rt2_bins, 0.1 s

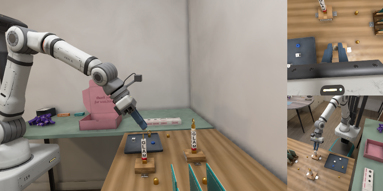R 690 -43 157, 54 9 -84, 16 -99 0, 14. Camera 802 -620 329, -18 98 -11, 98 17 -6

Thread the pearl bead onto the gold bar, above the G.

0 128 126 128 128 128 128 254
